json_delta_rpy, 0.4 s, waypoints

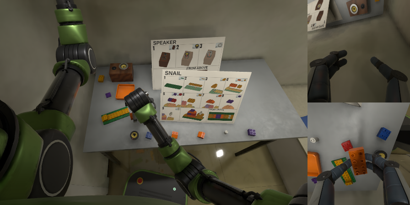R 420 177 858, -8 4 -100, -90 -43 6, 25, tips 0 -21 144, 12 20 146, -12 22 146. L 736 453 1267, 49 -15 -86, 7 99 -13, 56, tips 0 37 146, 12 -36 147, -12 -36 147. Base. Head 12 59. Camera 101 16 1560, 50 10 -86, 21 -98 0

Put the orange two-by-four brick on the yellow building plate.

{"right": {"position": {"x": 3.6, "y": 127.8, "z": -16.1}, "rotation": {"roll": -2.9, "pitch": -1.7, "yaw": 4.5}, "grip": 0.08, "thumb": {"thumb_x": 0.0, "thumb_y": 29.6, "thumb_z": -13.3}, "index": {"index_x": 0.0, "index_y": -26.4, "index_z": -12.6}, "middle": {"middle_x": 0.0, "middle_y": -28.4, "middle_z": -12.7}}, "left": {"position": {"x": 1.1, "y": 6.6, "z": 68.6}, "rotation": {"roll": 3.8, "pitch": 1.4, "yaw": -5.8}, "thumb": {"thumb_x": 0.0, "thumb_y": -0.4, "thumb_z": 0.6}, "index": {"index_x": 0.0, "index_y": -0.6, "index_z": 0.0}, "middle": {"middle_x": 0.0, "middle_y": -0.5, "middle_z": 0.0}}, "base": {"forward": -0.2, "left": 0.1, "turn_left": 0.0}, "head": {"pan": -0.1, "tilt": 0.0}}
